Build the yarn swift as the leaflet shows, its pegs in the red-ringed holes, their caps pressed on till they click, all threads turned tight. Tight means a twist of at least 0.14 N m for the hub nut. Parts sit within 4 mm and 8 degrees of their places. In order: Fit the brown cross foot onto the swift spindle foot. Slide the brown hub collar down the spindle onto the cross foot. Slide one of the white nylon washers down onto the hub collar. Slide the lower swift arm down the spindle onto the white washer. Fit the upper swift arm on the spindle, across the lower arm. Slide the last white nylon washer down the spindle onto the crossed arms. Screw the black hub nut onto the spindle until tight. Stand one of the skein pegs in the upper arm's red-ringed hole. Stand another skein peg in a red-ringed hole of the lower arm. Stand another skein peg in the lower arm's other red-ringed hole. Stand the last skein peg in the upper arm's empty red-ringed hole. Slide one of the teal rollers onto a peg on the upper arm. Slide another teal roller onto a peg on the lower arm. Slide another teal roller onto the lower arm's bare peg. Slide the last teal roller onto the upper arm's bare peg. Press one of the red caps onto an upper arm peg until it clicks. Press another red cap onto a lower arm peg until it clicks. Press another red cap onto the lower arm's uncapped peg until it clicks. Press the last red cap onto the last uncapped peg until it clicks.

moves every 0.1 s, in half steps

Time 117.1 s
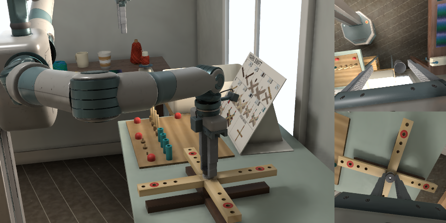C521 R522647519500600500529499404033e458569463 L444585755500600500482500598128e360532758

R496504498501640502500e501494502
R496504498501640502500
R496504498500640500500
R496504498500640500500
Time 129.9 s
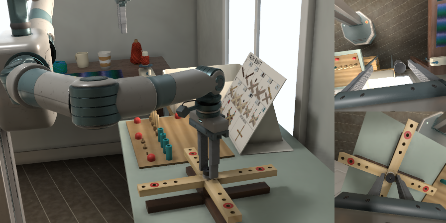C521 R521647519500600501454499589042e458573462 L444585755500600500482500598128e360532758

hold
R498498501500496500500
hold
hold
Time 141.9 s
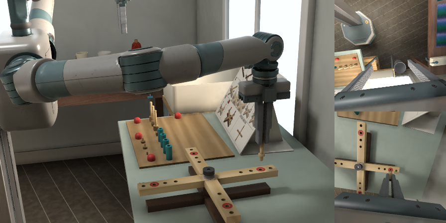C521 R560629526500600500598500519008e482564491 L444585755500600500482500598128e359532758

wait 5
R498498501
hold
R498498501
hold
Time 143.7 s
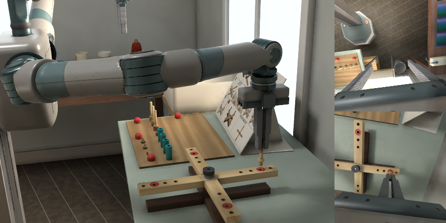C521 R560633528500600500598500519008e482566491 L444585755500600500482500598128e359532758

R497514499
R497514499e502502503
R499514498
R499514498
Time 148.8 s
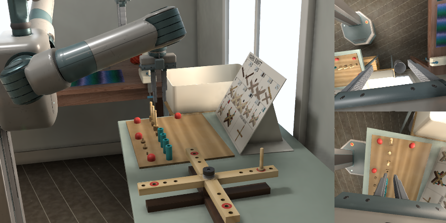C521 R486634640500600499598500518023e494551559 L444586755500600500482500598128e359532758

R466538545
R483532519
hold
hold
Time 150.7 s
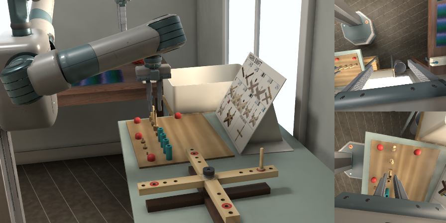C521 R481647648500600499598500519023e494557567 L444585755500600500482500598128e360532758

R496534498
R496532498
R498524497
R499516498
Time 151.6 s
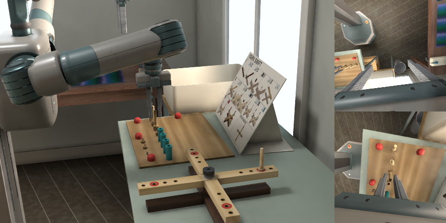C521 R481653648500600500598500519023e495561568 L444585755500600500482500598128e359532758

hold
hold
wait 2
R498476497
R498452497
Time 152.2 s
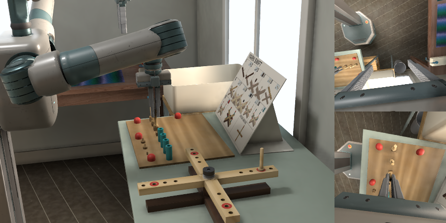C521 R481651648500600499598500519008e495561568 L444586755500600500482500598128e360532758

R501418490
R505398476
R513398446e492440438
R522414414e495448408
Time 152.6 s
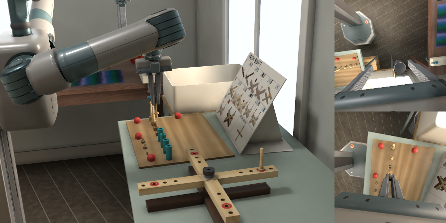C521 R482636643500600500598500519008e494553562 L444586755500600500482500598128e359532758

R529442386e498466385
R533466370e499486371
R536484363e496498366
R537492361e491506362
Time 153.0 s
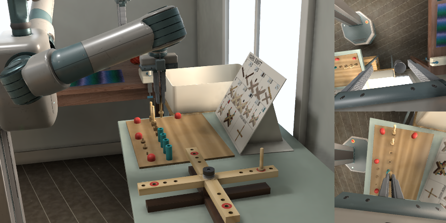C521 R488631623500600500598500519008e494548542 L444585755500600500482500598128e360532758

R537492361e485510363
R536492359e477510365
R536492359e470512365
R536494359e463514369
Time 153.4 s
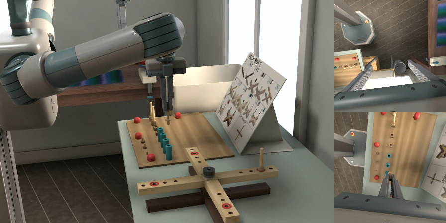C521 R495629601500600500598500519008e490550519 L444585755500600500482500598128e359532758

R536494359e458520372
R538494358e452520377
R537494361
R537492361
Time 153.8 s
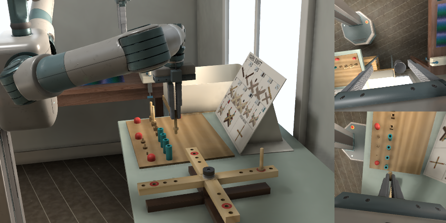C521 R500629581500600500598500519008e483553498 L444585755500600500482500598128e359532758

R536492359
R538492358e436526398
R538494358e434524406
R536494359e434526414
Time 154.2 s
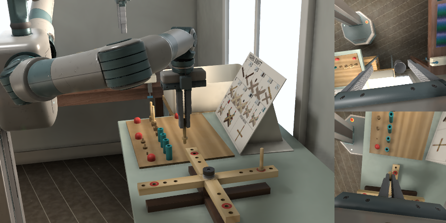C521 R507628556500600500598500519008e472557480 L444585755500600500482500598128e359532758

R537494361e436530421
R537494361e438530429
R537494361e442526439
R536494359e443524445
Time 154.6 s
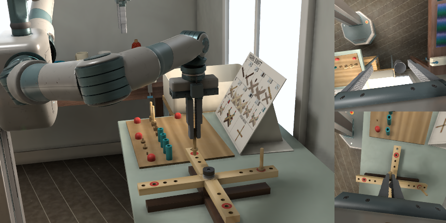C521 R514627533500600500598500519008e462562468 L444585755500600500482500598128e360532758

R537494361e447522452
R537492361e450520457
R537492361
R537492361
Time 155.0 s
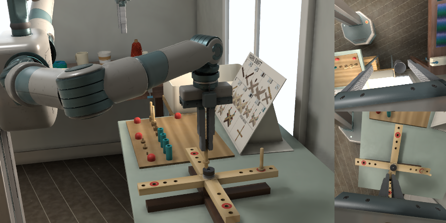C521 R519626514500600500598500519008e453566460 L444585755500600500482500598128e360532758

R537494361
R535494362
R534498367
R532502380e489504493
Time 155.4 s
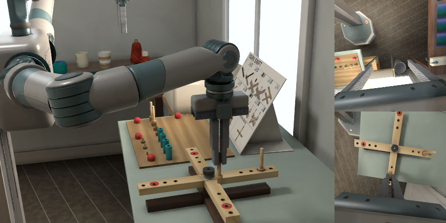C521 R526625489500600500598500519008e449569457 L444585755500600500482500598128e360532758

R524516410
R515528445
R506526474
hold
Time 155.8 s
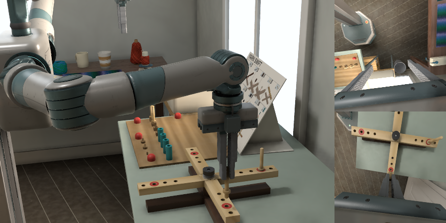C521 R529629479500600500598500518008e448570456 L444585755500600500482500598128e360532758

hold
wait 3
R498498501
R498498504
hold
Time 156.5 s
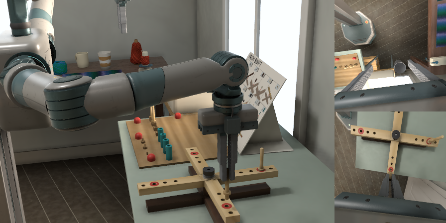C521 R529630479500600500598500518008e448570456 L444585755500600500482500598128e360532758

hold
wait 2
R499504505
R500508507
R501512509
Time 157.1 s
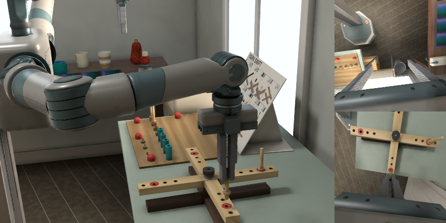C521 R529630480500600500598500518008e448570456 L444585755500600500482500598128e360532758

R500512507
R499512505
R499512505
R499512503
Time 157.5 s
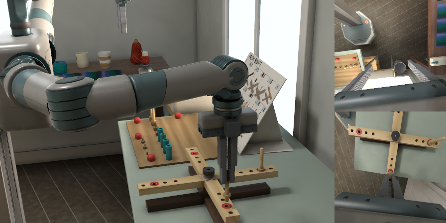C521 R529633481500600499598500519008e448571456 L444585755500600500482500598128e360532758

R498514501
R497514499
R497514499
R497514499
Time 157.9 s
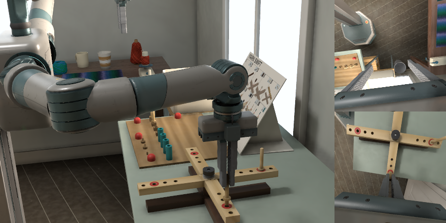C521 R529635481500600499598500519008e448572456 L444585755500600500482500598128e360532758

R498514501
R498516501
R498518501
R498516501
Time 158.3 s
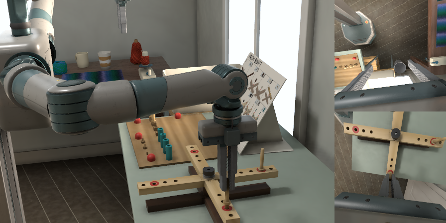C521 R529638481500600499598500518008e448573456 L444585755500600500482500598128e360532758

R498512501
hold
R497502499502500499500
hold
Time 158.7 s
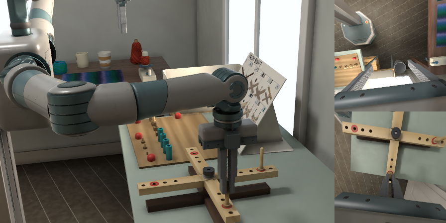C521 R529640482500600499598500519008e448573456 L444585755500600500482500598128e360532758

R497498499
hold
hold
hold
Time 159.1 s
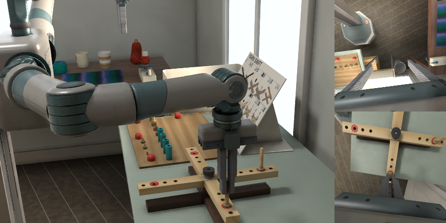C521 R529640481500600500598500519008e448573456 L444585755500600500482500598128e360532758

hold
hold
hold
hold
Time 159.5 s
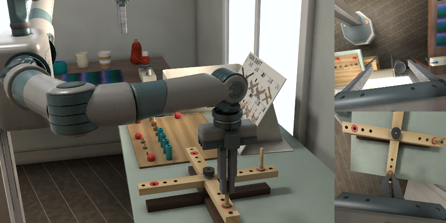C521 R529640481500600500598500519008e448573456 L444585755500600500482500598128e360532758

R498498501500500500515
hold
hold
R497484502
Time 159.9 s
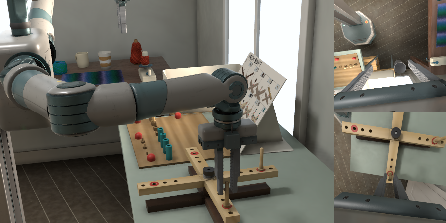C521 R529640482500600500598500519023e448573456 L444585755500600500482500598128e360532758

R495464507
R488452535
R480454569
R470468603e517480513
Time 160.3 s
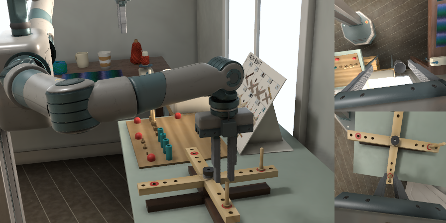C521 R528634486500600500598500518023e448572456 L444585755500600500482500598128e360532758

R465482622e521482516
R460494634e529478522
R457498638
R457500638
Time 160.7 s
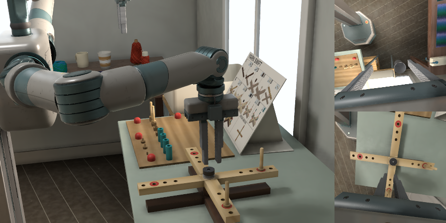C521 R522632509501600499598499519023e452568459 L444585755500600500482500598128e360532758

R457500638
R457502638
R458500640e558476552
R458500640e562474559
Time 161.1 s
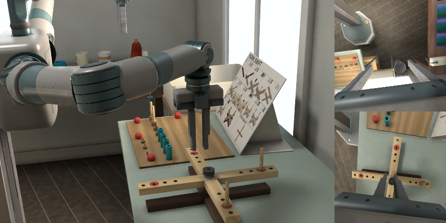C521 R515633532501600499598500518023e460566465 L444585755500600500482500598128e360532758

R458500640e564468567
R458500640
R457500638
R457500638
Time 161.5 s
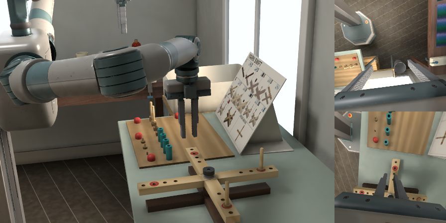C521 R510633552501600499598500518023e470561477 L444585755500600500482500598128e360532758

R457502638
R457502638e567476604
R457502638e564474611
R459500637e559474618
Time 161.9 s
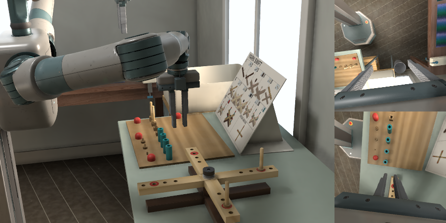C521 R503633574500600499598500518023e481557493 L444585755500600500482500598128e360532758

R459500637e555478623
R459500637e551482628
R459500637e545484633
R459502637
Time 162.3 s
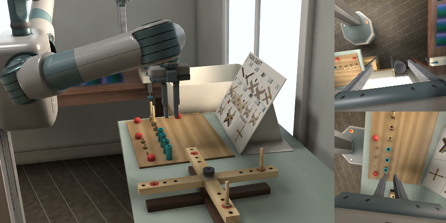C521 R497634597500600499598500518023e490553513 L444585755500600500482500598128e360532758

R459502637
R457500638
R457500638
R456500636e511496642
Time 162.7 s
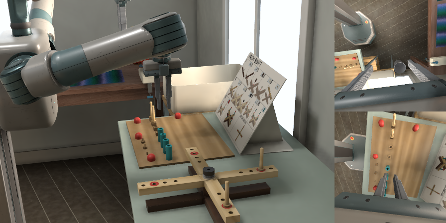C521 R490634622500600499598500518023e494552536 L444585755500600500482500598128e359532758

R459500637e502496642
R459500637e494498642
R459500637e489504640
R461502631e484510636
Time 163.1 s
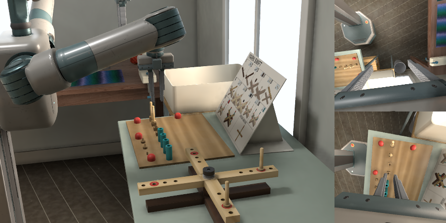C521 R483634645500600499598500518023e494551559 L444585755500600500482500598128e359532758

R461506624e479514628
R470518596e482520601
R479532563
R489530529
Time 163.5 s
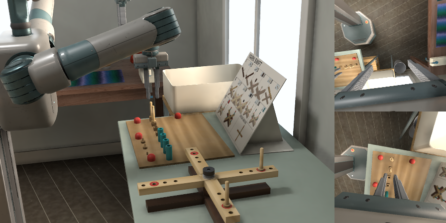C521 R479638660500600499598500518023e491553577 L444586756500600500482500598128e360532758

R494520510
hold
hold
hold
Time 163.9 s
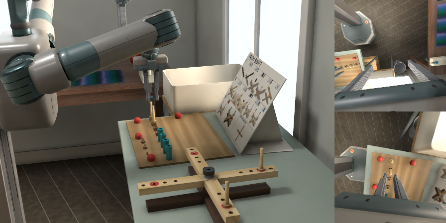C521 R478640661500600500598500519023e491555578 L444585755500600500482500598128e360532758

hold
hold
R500498496
hold
R500498496
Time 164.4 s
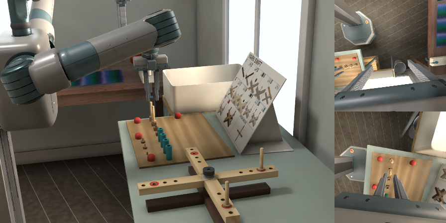C521 R478640661500600500598500519023e491555578 L444585755500600500482500598128e360532758

hold
hold
R498512497
R498524497
R498536497
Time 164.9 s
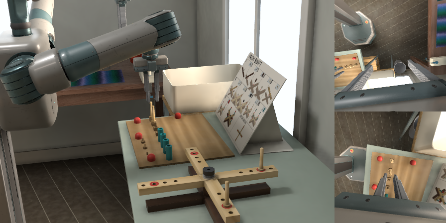C521 R479640661500600500598500518023e491556578 L444585755500600500482500598128e360532758

R499538498
R499538498
R499536498
R498534497
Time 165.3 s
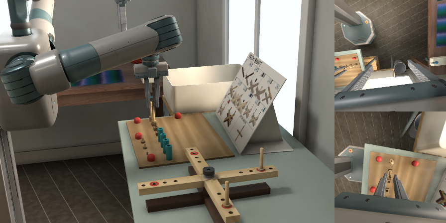C521 R479648661500600500598500519023e492560579 L444585755500600500482500598128e360532758

R498532497
R498522497
R499514498
hold
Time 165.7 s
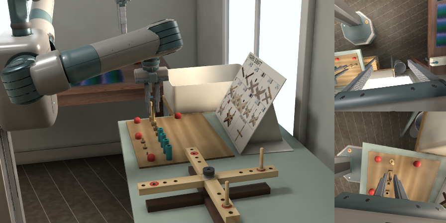C521 R479652660500600500598500519023e493563579 L444585755500600500482500598128e360532758

hold
hold
R497498499500500500477
hold
